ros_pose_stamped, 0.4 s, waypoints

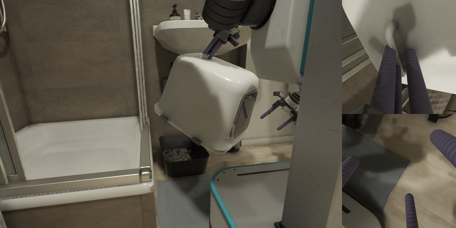R 503 -217 361, 45 46 -76, 87 -40 28, 116. L 445 165 718, 50 44 -74, -55 -49 -67, 18. Camera -435 452 712, 95 -12 -28, -13 -99 -4
right_pose: {position: {x: 0.5028, y: -0.2170, z: 0.3607}, orientation: {x: -0.766, y: -0.544, z: -0.338, w: 0.058}}
right_gripper: {position: 0.1160}
left_pose: {position: {x: 0.4450, y: 0.1654, z: 0.7185}, orientation: {x: -0.851, y: 0.383, z: -0.149, w: 0.328}}
left_gripper: {position: 0.0175}

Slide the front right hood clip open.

right_pose: {position: {x: 0.5030, y: -0.2170, z: 0.4492}, orientation: {x: -0.766, y: -0.544, z: -0.338, w: 0.058}}
left_pose: {position: {x: 0.4442, y: 0.1653, z: 0.7200}, orientation: {x: -0.851, y: 0.384, z: -0.147, w: 0.328}}
left_gripper: {position: 0.0000}
